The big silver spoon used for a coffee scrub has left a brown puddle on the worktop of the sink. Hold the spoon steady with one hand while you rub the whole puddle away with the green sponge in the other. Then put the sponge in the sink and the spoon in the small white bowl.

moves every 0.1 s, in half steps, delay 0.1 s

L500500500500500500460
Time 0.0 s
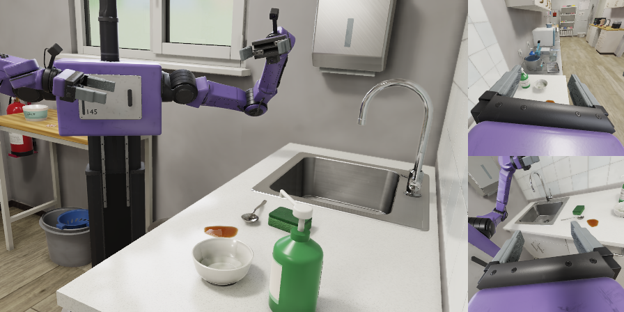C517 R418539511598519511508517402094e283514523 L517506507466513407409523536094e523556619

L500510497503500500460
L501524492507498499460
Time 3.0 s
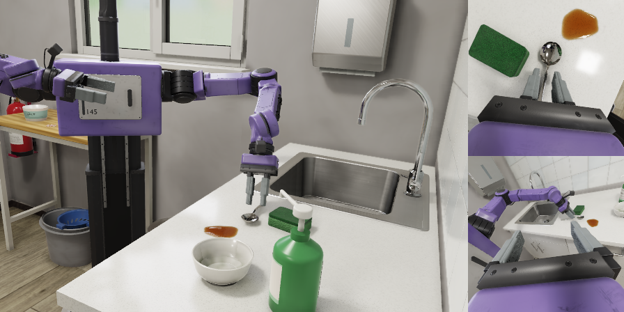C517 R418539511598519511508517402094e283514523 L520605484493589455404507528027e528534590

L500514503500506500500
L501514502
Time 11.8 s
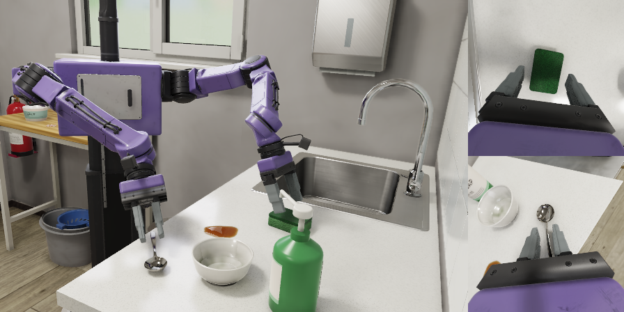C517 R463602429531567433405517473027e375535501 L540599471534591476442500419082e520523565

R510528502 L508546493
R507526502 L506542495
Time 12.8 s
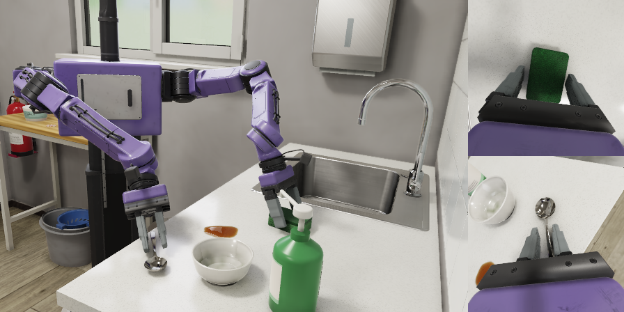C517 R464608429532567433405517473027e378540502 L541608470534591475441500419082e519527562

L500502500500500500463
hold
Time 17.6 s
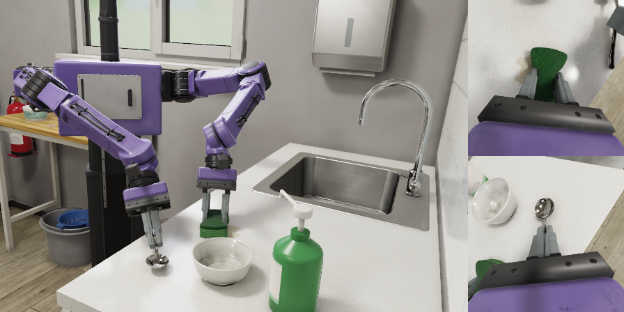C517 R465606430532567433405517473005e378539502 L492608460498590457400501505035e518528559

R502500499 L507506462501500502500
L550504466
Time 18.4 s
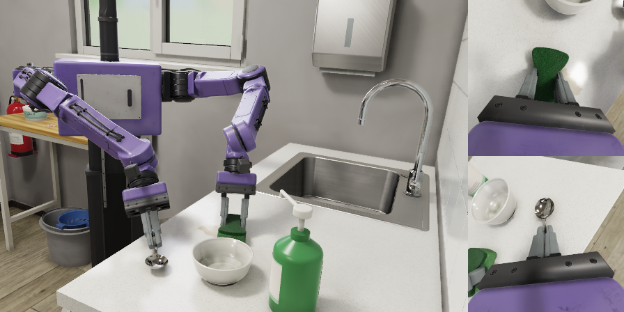C517 R464606429532567433405517473005e378539502 L506608456497590457400500506035e517531557

L452506537
L419506526
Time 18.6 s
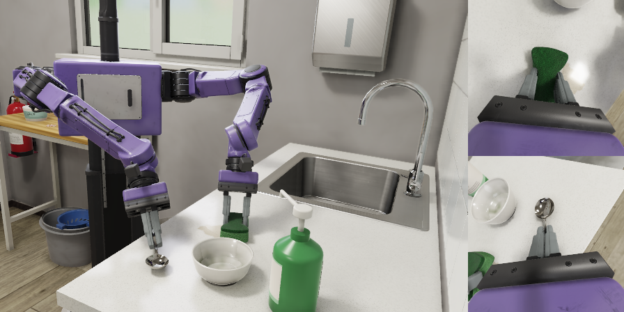C517 R465607430532567433405517473005e378539502 L505608459498590457400500505035e519530560

L399504512
L404504494
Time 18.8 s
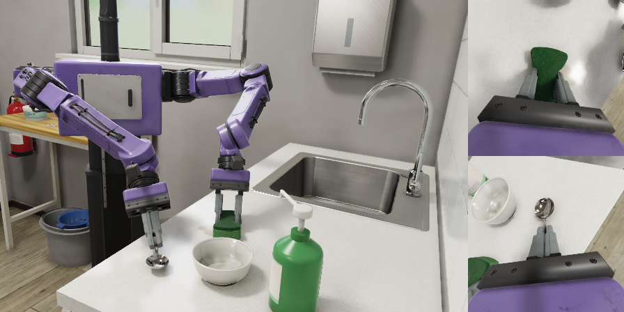C517 R465607430532567433405517473005e378539502 L499608461498590457400500505035e519529561

R499500498 L422502481
L454492481
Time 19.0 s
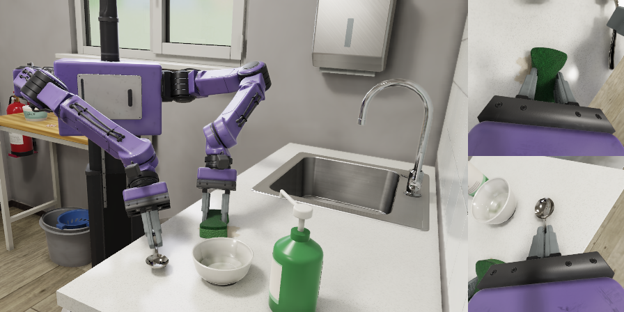C517 R464606430532567433405517473005e378539502 L492608460498590457400501505035e518528559

L483476493
L516454512
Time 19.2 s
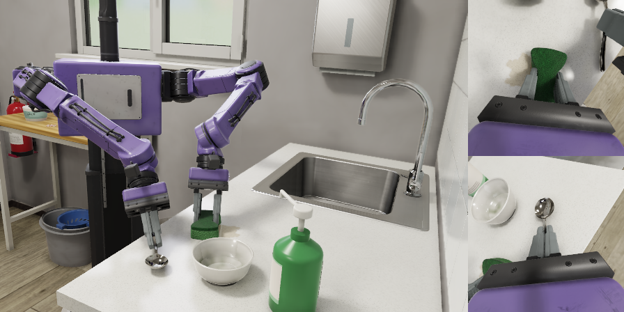C517 R464607429531567433405517473005e378539502 L488607459498591458400500505035e516527556

L544436528
L574436547
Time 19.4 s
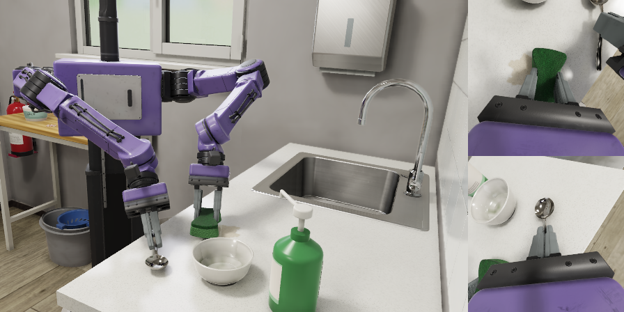C517 R464607429531567433405517473005e378539502 L489604460498591458400500505035e516526557

L595452560
L606468566
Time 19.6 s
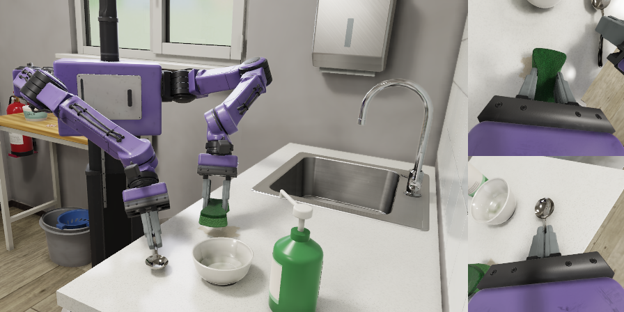C517 R464607429532567433405517473005e378539502 L495598463498590457400500505035e519524562

R500500500 L604478563
R499504498 L583484552
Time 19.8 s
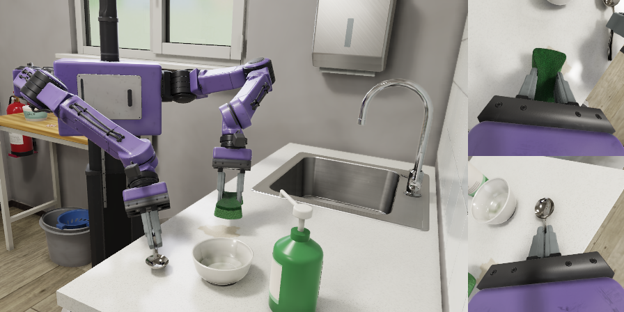C517 R465606430532567433405517473005e378539502 L504596469498590457400500505035e522525570

R499508498 L558490539
R497508500 L534494523
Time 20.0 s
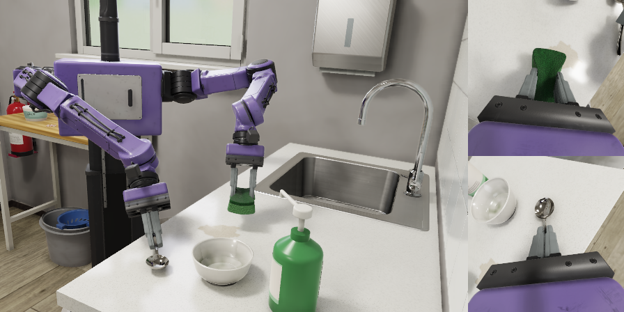C517 R465607429531567433405517473005e378539502 L511595473498590457400500505035e525526576

hold
hold
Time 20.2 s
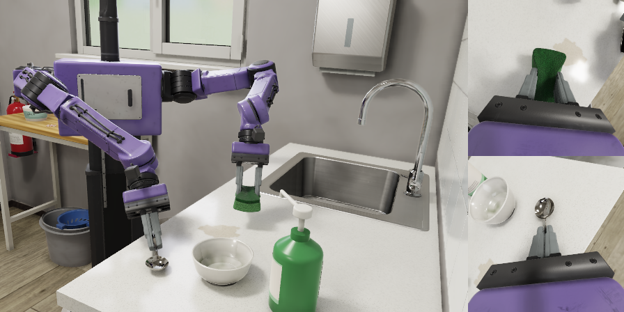C517 R464607429531567433405517473005e378540502 L514594475498590457400500505035e526527579

hold
R500500500
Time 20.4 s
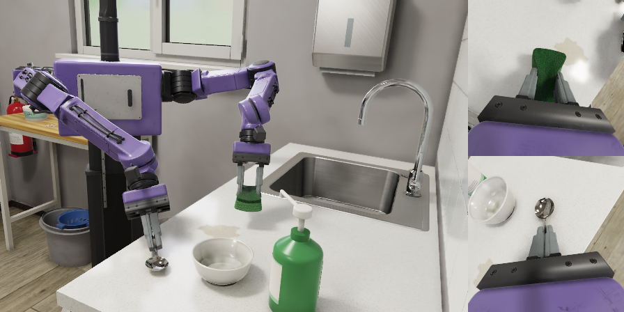C517 R464608429532567433405517473005e378540502 L514594475498590457400500505035e526527580

hold
hold
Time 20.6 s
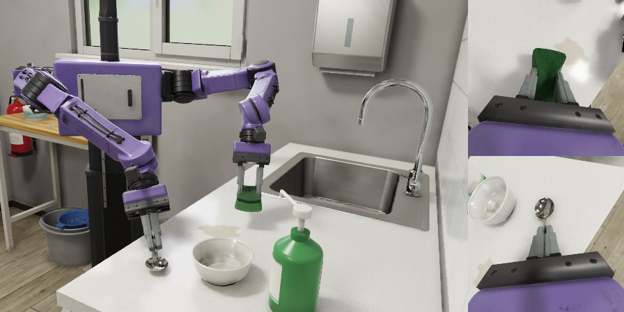C517 R464608429531567433405517473005e378540502 L514594475498591458400500505035e526527580

R500500500500500500518
hold
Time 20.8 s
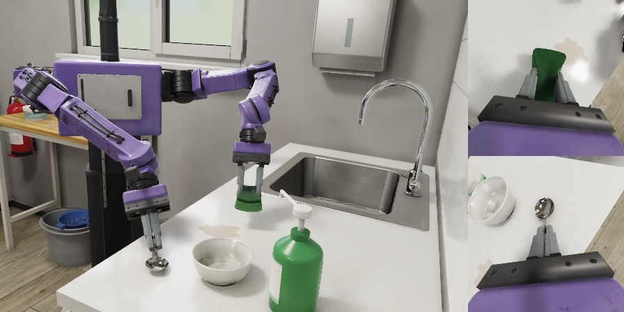C517 R464608429531567433405517473005e378540502 L514594475498591458400500505035e526527580

hold
hold
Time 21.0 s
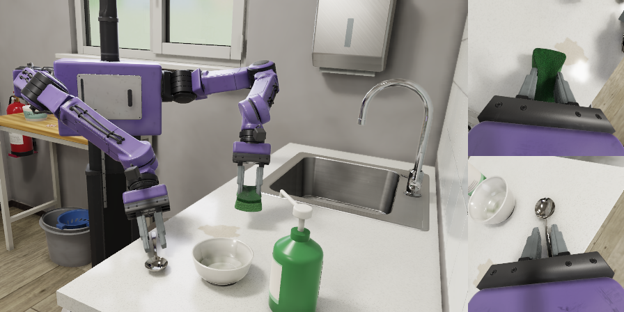C517 R464608429531567433405517473023e378540502 L514594475498591458400500505035e526527580

R497494505 L507500505500498500500
R493482514 L518500514500492500500
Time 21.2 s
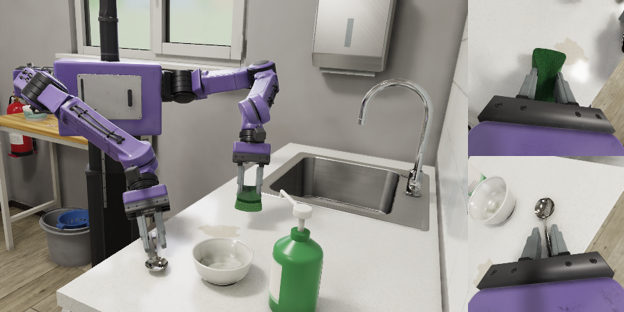C517 R465608429531567433405517473023e378540502 L514594475498591458400500505035e526527580

R484462525500498500500 L541498531500484500500
R471438539501498502500 L568498552500476500500
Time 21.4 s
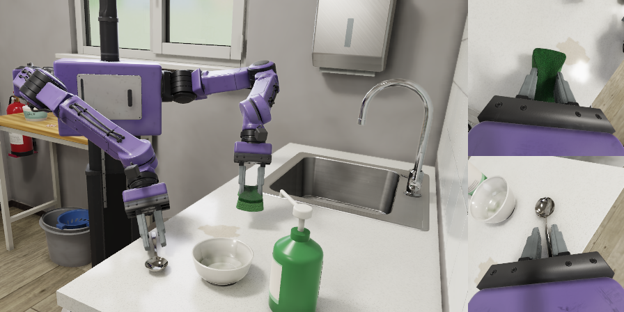C517 R464607430532567433405517473023e377539502 L516594476499591458400500503035e526527581

R443428542505494506500 L590498572500468500500
R413432534511490512500 L607498585500462500500
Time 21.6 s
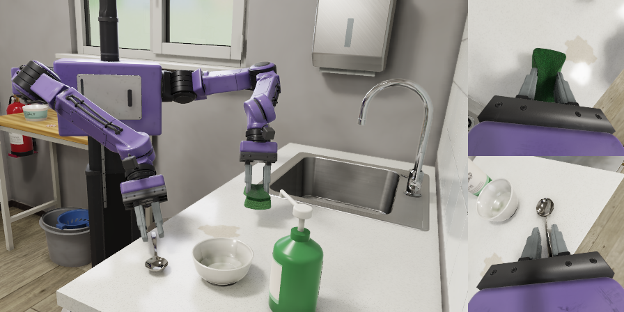C517 R462602433532568434406517472023e374533501 L521594480502591458400500496035e527528584

R384444520516486518500e391410479 L615498591500458500500
R365458504520482520500e382426481 L617498591500456500500
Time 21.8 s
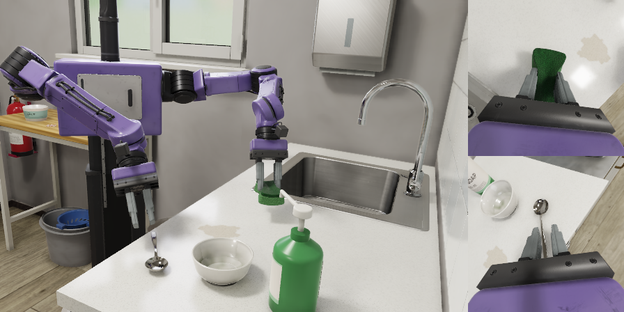C517 R455596436531570436406515470023e368525499 L530594487506590458401500486035e528531591

R357468495523480523500e378444485 L619500593502456499500
R355474492524480524500 L620500594502456499500
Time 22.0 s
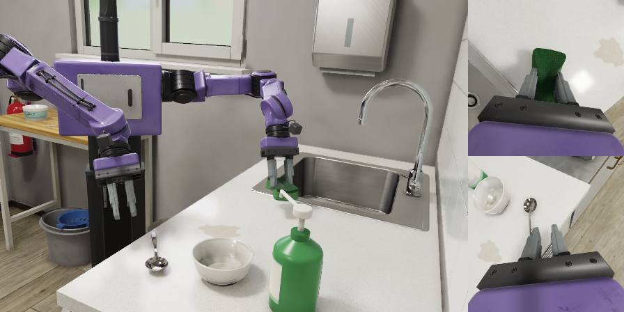C517 R444593436530575441407511466023e359518497 L540594494511590459403500474035e528536599

R359474491524480524500 L621500596502454499500
R365476491523480523500 L623500597502454499500
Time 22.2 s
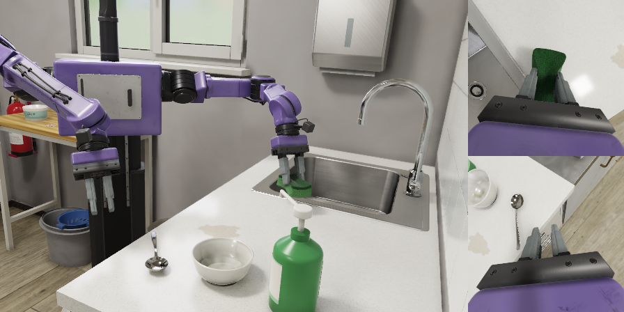C517 R433591436528580448408507461023e349514496 L549594502516590460407500463035e528540605

R384478493520482520500 L621500598502454499500
R408486496516486515500 L623500600502456499500
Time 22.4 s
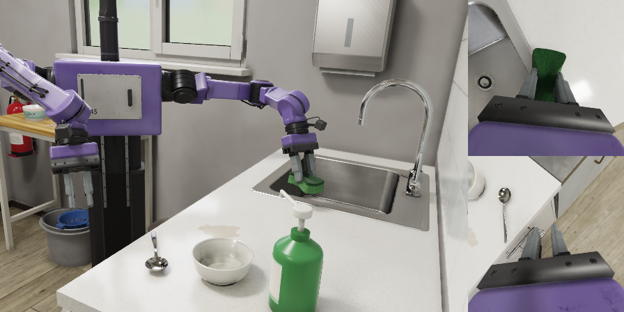C517 R422589435526585454410504457023e340512496 L559594509521590463413500451035e527545610

R439490498 L619512595500456500500
R466496498505496506500 L615532591500458500500
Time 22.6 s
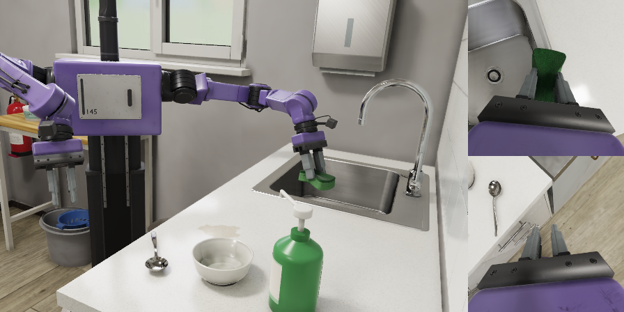C517 R415587435524588459412502453023e334512496 L568594517525590466419500441035e526549614

L597564577500464500500
L573594558502474499500
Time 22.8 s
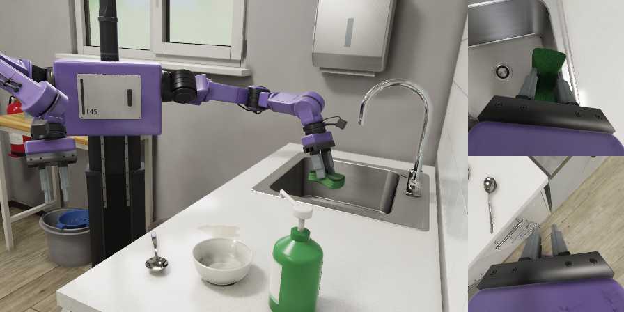C517 R412587435523589460412502452023e331511497 L577596524528591468426499432035e525551616

L546618537502484499500
L523630520
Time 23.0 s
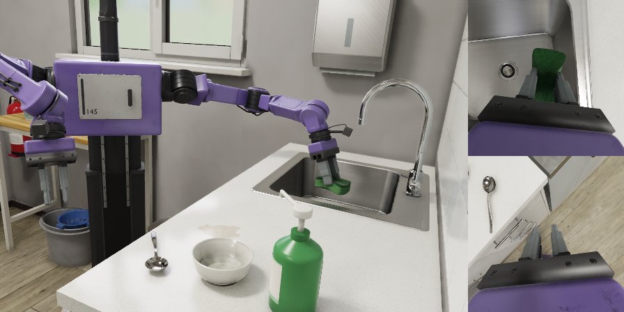C517 R412587434523589460412501452023e331511497 L583604529530591471431499427035e524553617

L508636506
L501638502
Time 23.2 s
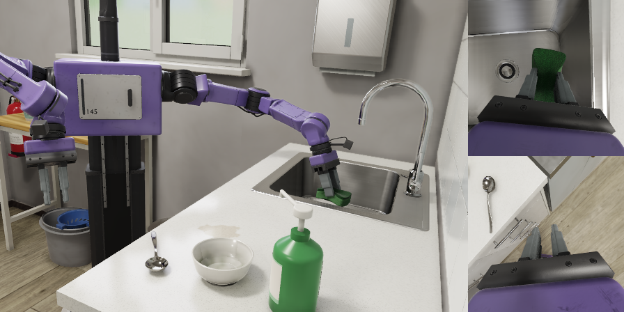C517 R412587434523589460412501452023e331511497 L585615530531591472433500426035e524554617

L499638498
L500630503e528410401
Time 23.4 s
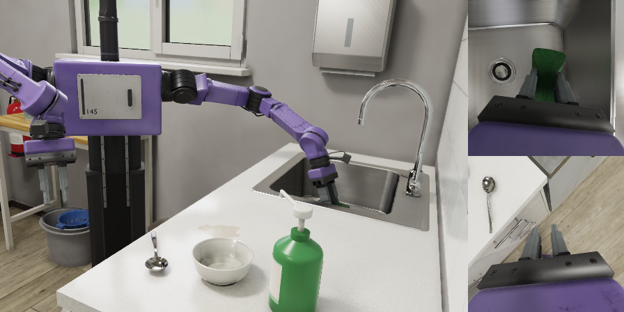C517 R412587434523589460412501452023e331511497 L585626530531591472433500426035e525552615

L504612505e522414382
L505588506
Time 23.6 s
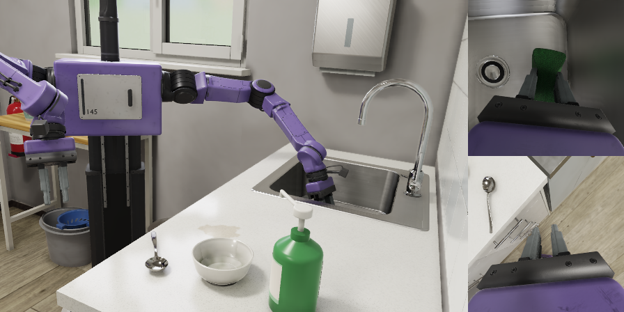C517 R412587434523589460412501452023e331511497 L584637530531591472433500426035e527546608

L503568500
L499550498
